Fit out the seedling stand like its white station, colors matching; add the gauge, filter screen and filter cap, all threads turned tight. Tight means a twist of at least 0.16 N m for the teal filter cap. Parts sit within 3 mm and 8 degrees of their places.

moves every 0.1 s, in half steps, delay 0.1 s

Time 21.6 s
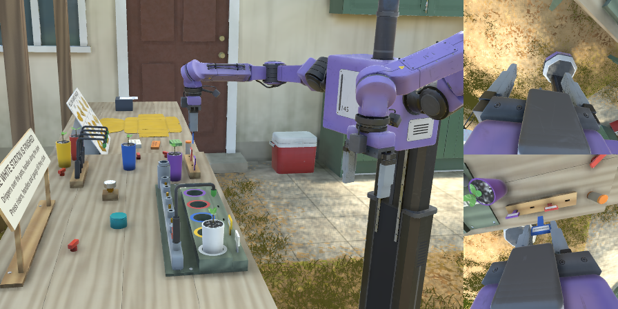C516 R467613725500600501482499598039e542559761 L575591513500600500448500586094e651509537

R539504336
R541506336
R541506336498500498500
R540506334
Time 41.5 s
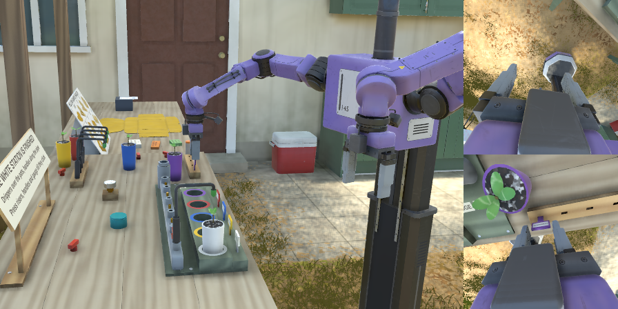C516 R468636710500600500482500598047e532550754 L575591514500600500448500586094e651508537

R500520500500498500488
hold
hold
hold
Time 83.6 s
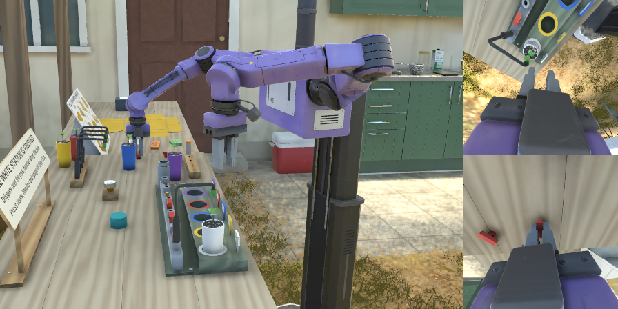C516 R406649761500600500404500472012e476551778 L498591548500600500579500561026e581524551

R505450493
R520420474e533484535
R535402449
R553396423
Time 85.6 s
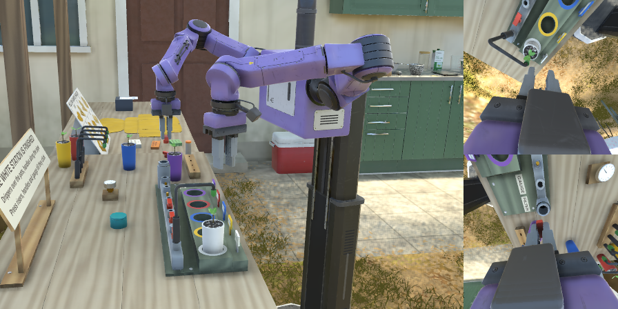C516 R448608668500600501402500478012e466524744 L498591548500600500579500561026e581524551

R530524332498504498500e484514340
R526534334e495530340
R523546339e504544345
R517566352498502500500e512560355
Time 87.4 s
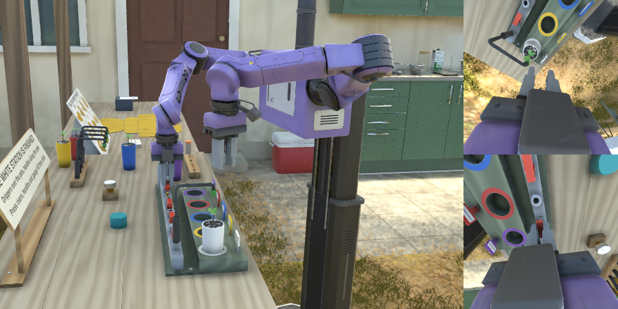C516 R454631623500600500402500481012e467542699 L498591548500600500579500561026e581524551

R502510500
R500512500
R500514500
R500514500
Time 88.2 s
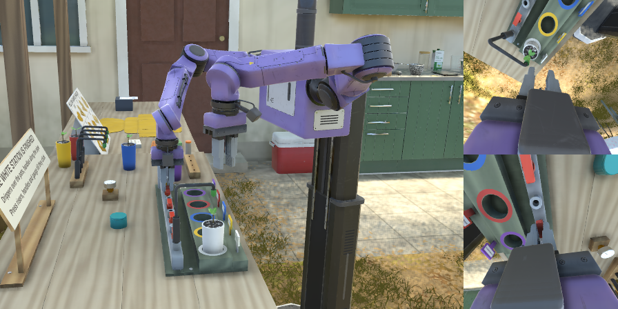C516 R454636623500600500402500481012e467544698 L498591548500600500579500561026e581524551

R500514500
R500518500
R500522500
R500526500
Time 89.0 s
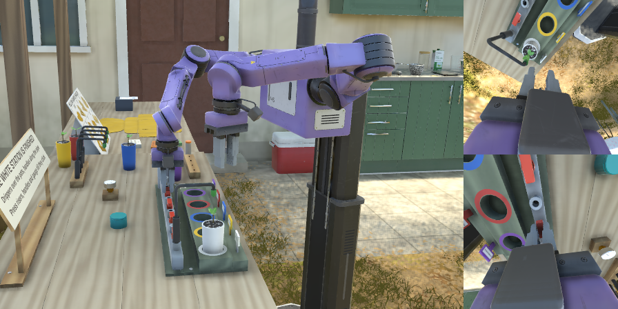C516 R454636623499600500402499481012e468545697 L499591549499600500579501561026e581524551

R498504498
hold
hold
hold
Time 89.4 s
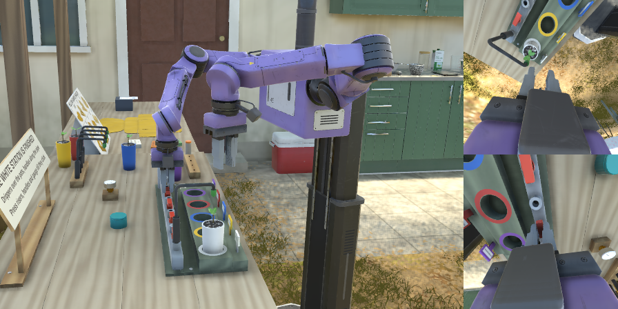C516 R454636623500600500402500481012e467544697 L498591549500600500579500561026e581524551

hold
R500500498 L498502498
R500496498
hold
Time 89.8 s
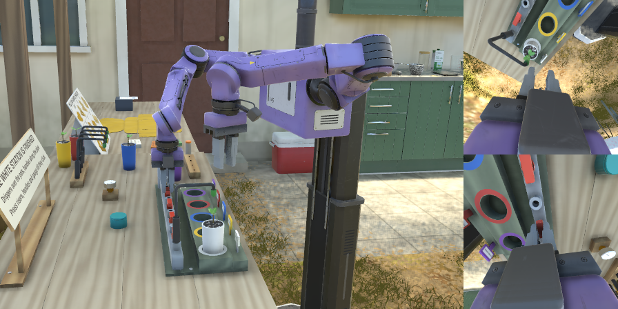C516 R454636623500600500402500481012e467544697 L498591549500600500579500561026e581524551

hold
hold
R500500500
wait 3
R500500500500500500514
hold
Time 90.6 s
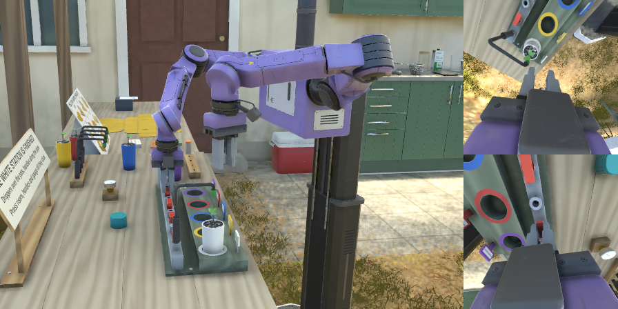C516 R454636623500600500402500481012e467544698 L498591548500600500579500561026e581524551

hold
hold
R500498500
R501478504
R499450508500498500500
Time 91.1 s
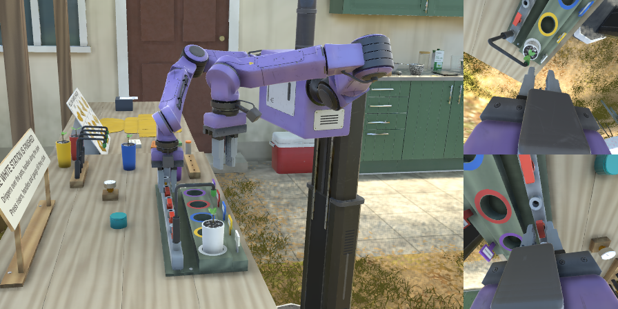C516 R454636623500600500402500481026e467544698 L498591548500600500579500562026e581524551

R495424538500496500500
R491410573502490500500e482432581
R486414612502486498500e477432618
R483426639500482498500e480440642
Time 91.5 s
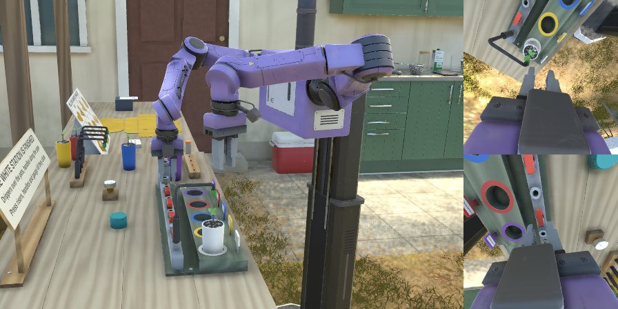C516 R452622632500600500403500477026e465534708 L498592548500600500579500561026e581524551

R481444658500480498500e487454657
R481460668500478500503e496468665
R479470673502478500500e507486668
R479478673502478500500
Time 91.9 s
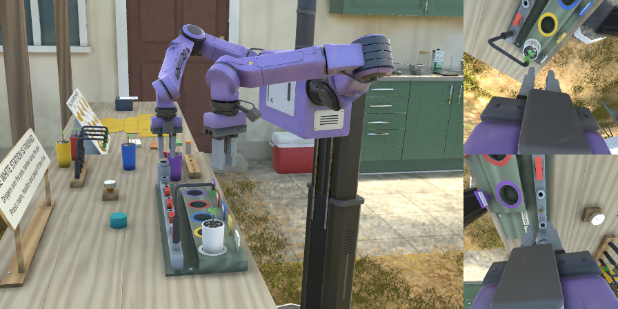C516 R449615655500600499405499467029e464527735 L498591549500600500579500561026e581524551

R480486675502478498500
R480492675502478498503
R480500677502478500500e558538660
R482506674502478500500e569554652
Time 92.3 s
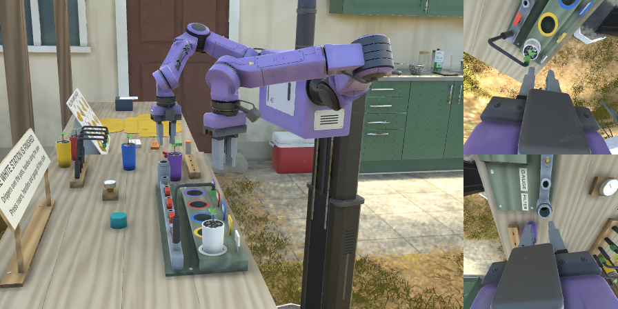C516 R445612683500600499410500456032e470529762 L498591548500600500579500561026e581524551

R482512674502478500500e582568645
R480516675502478500503e591578629
R480522675502478500500e599594616
R481530672502478500500
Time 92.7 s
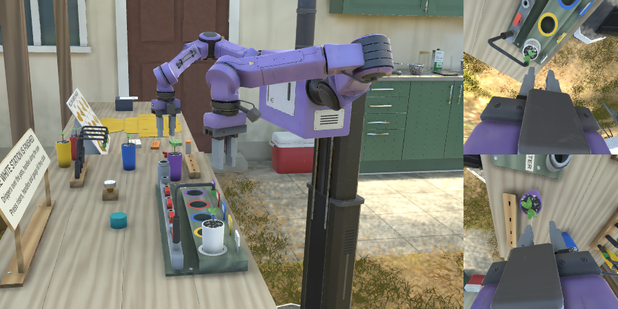C516 R442614711500600499416499445035e484542785 L498591548500600500579500561026e581524551

R481536672504478499500
R481542672504478499500
R481550668502478500500
R480560666502478500500
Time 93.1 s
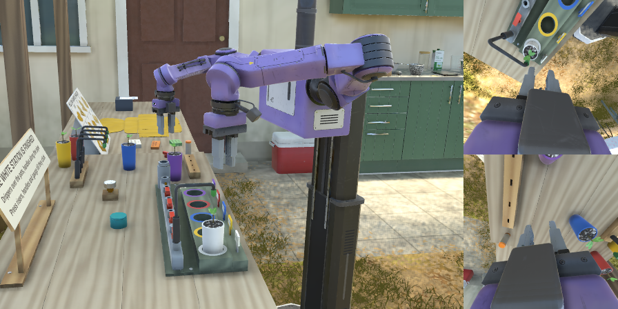C516 R438620742500600499425499434035e501557797 L498591549500600500579500561026e581524551

R482576656502480500500
R485590639502482500500
R489598606502488500500e527532503
R494594568502492500500
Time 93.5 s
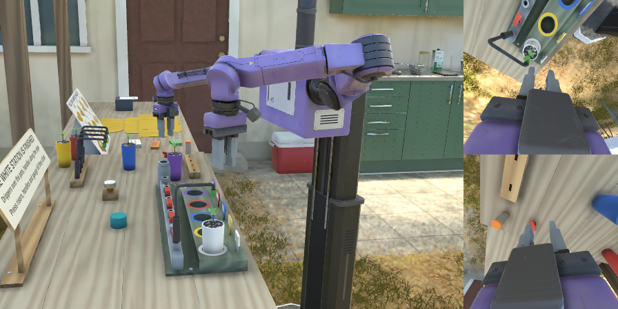C516 R435633765500600499432499427035e510566799 L498591549500600500579500561026e581524551

R498572535
R499546514
R501524506
R500512502502500502500
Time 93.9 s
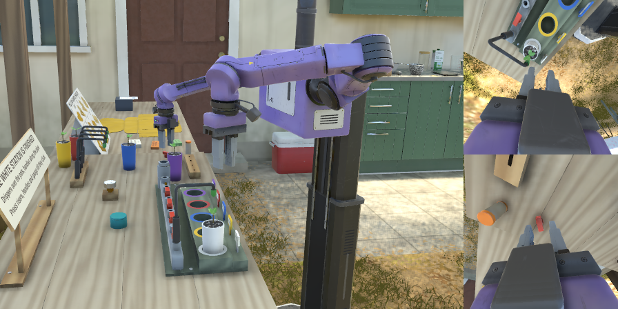C516 R434642769501600499433500426035e510566799 L498591549500600500579500561026e581524551

hold
R500504500
hold
hold
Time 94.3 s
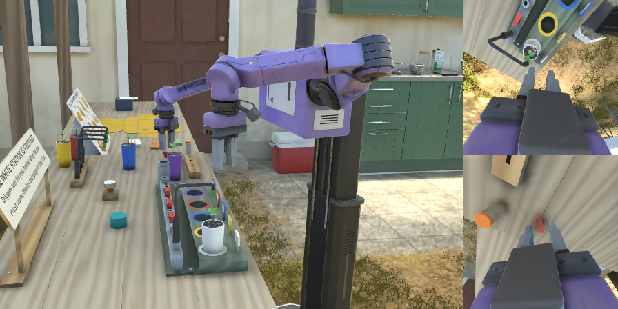C516 R435644769500600500433500426035e510566799 L498591549500600500579500561026e581524551

hold
R499508504
R498516509
R498526509
R499530504
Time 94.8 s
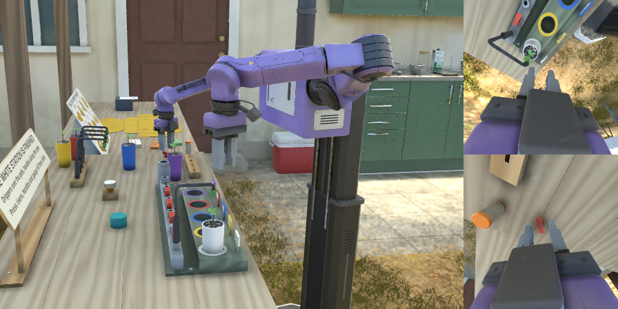C516 R434645770500600500433500426035e509566799 L498591548500600500579500561026e581524551

R498526502
R500516500500500500465
hold
R502502500
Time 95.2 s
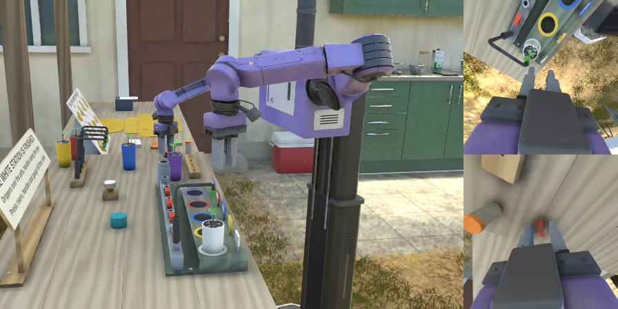C516 R434649770500600500433500426012e507564799 L498591548500600500579500561026e581524551

hold
R500496500
R500476498
R500448490
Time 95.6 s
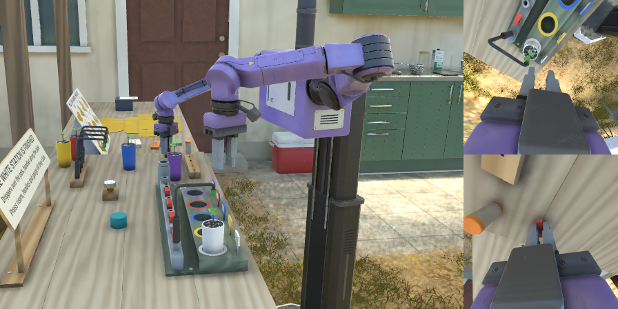C516 R434647770500600500433500426012e508565799 L498591549500600500579500561026e581524551

R506416466500504500500
R509394437500510500500
R513388406500514500500
R515392383500518498500
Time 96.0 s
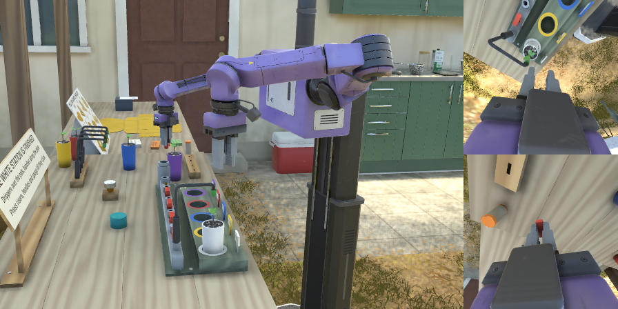C516 R435633762499600500430500429012e509565799 L498591549500600500579500561026e581523551

R516404365500520498500
R518416354500522498500
R518428346500522498500
R521436341500524500500
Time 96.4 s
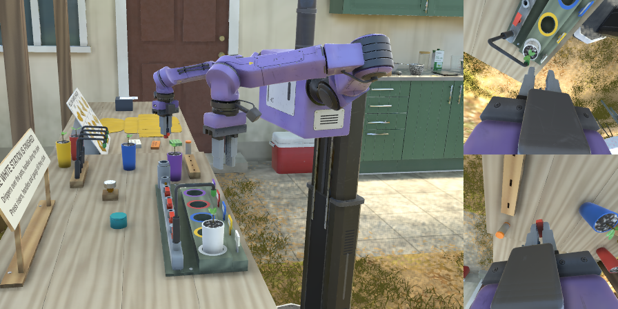C516 R438619740500600501422500437012e499555796 L498591549500600500579500561026e581523551

R523446337498524500500
R522454335498526500500
R522464333498526498500
R521474331498526498500
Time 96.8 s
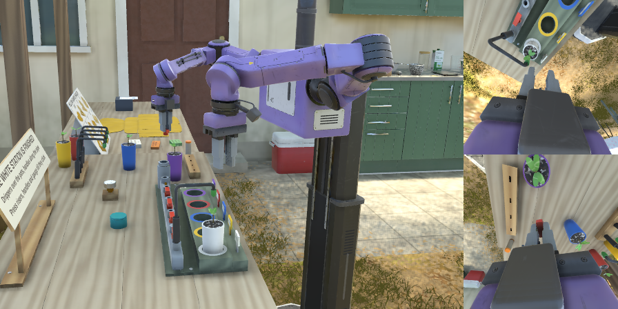C516 R441610713500600501414500449012e483539784 L498591549500600500579500561026e581523551

R523484329498526498500
R523492327498526500500e426432355
R523504327498526500500e435452345
R523514327498526500500e444472340
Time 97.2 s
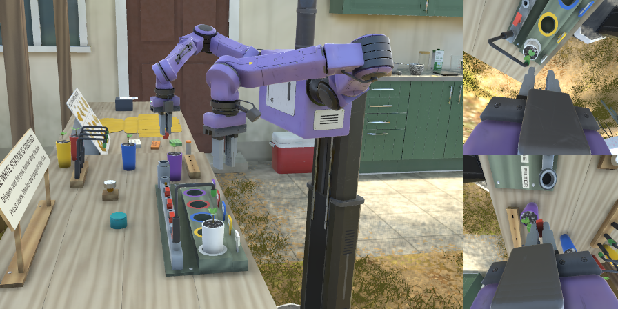C516 R445609682500600501407501463012e470527761 L498591548500600500579500561026e581524551

R523528329498526500500e455486337
R522544335498524500500e466504338
R518566348498522500500e475522346
R518582366496520501500e482540361
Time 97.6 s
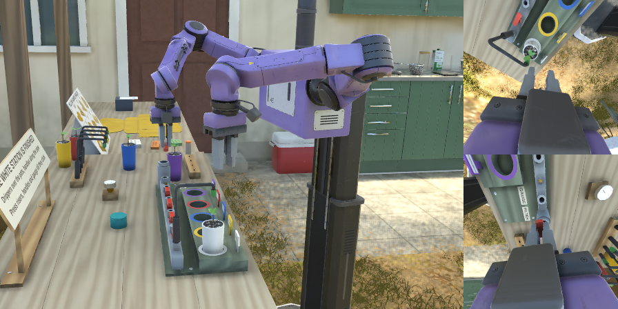C516 R448614659500600501403501475012e464526734 L498591548500600500579500561026e581524551

R513590406496514501500e487550397
R508586444
R503566475498504500500
R501542492
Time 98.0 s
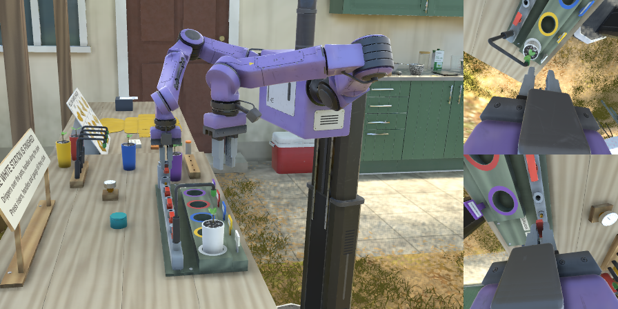C516 R450628647501600500402501481012e462534720 L498591548500600500579500561026e581524551

R500522498
R500510498
R500506498
hold
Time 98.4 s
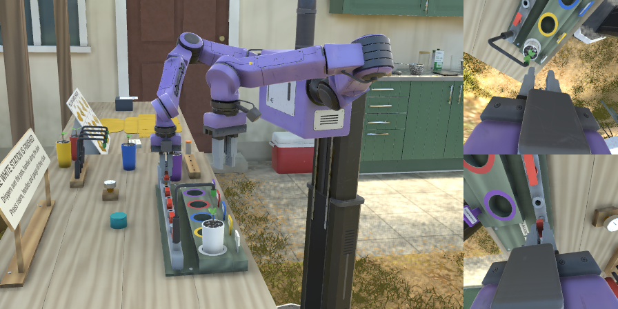C516 R450631646501600500402501481012e462535719 L498591548500600500579500561026e581524551

hold
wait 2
R498500502
R496502503
R494506503
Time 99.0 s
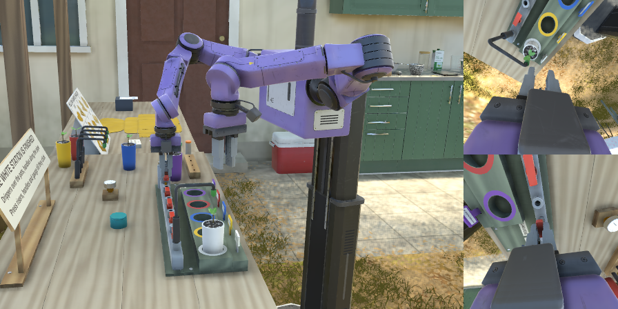C516 R450631647501600500402501481012e462535719 L498591548500600500579500561026e581524551

R496512501
R498514500
R500514500
R500514500
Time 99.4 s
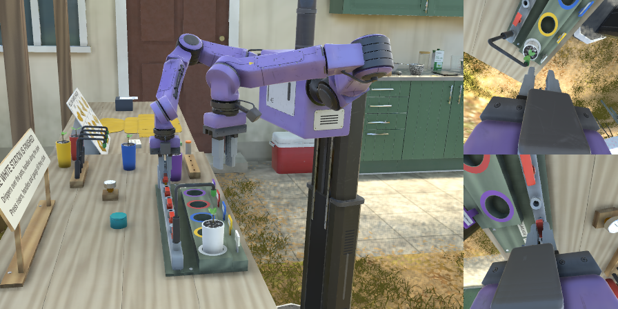C516 R449633647501600500402501481012e462536718 L498591548500600500579500561026e581524551

R502514500
R500518500
R500518500
R500516500
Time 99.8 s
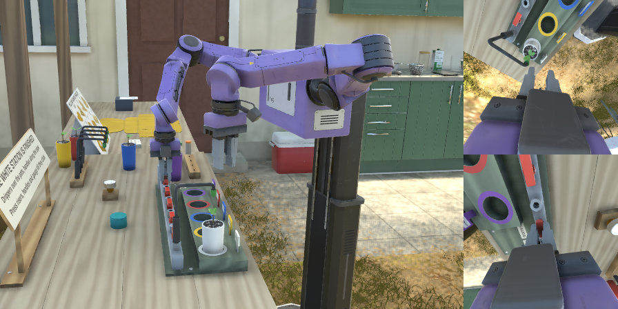C516 R449636647501600500402501481012e461538718 L498591548500600500579500561026e581524551

R500514500
R500520500
R500524500500500500500
R500528500
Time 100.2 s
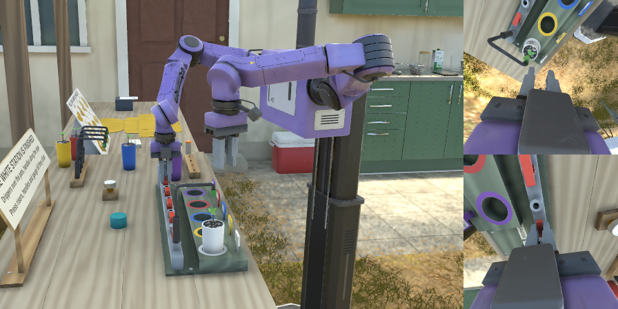C516 R449636647500600500402500481012e462538717 L498591549500600500579500561026e581524551

R500534500e496524499
R498536500
R496504499
R498504498
